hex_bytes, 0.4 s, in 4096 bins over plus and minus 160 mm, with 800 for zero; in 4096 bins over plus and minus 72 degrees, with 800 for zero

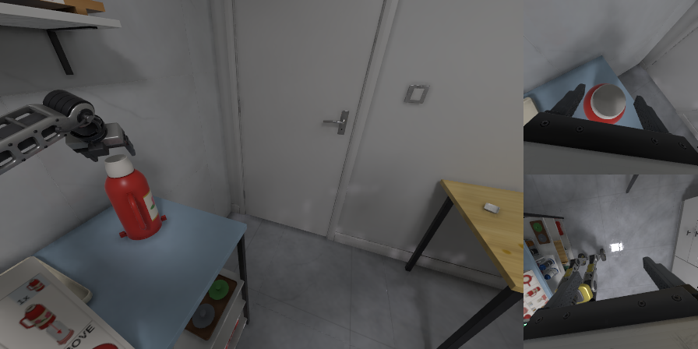R 466 36 92, 0 100 0, 96 0 -28, 110. L -448 256 543, -25 77 59, 92 -1 39, 88. Base. Head 16 31. Camera 565, 0 52 86, 100 0 0

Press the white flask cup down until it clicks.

8008008008008008000008158057DE800800800A44800800800800800
